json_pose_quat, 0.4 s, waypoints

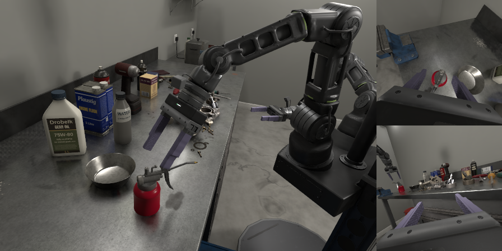R 463 5 904, 23 97 2, 97 -23 1, 95. L 103 736 1080, -7 57 -82, 99 13 0, 76. Camera -344 930 1426, 75 -46 -47, -48 -87 8
{"right": {"position": [0.463, 0.005, 0.904], "rotation": [0.443, -0.545, -0.437, -0.562], "gripper": 0.095}, "left": {"position": [0.103, 0.736, 1.080], "rotation": [0.225, -0.627, -0.718, -0.200], "gripper": 0.076}}

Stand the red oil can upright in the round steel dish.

{"left": {"position": [0.112, 0.760, 0.997], "rotation": [0.226, -0.645, -0.700, -0.206], "gripper": 0.068}}
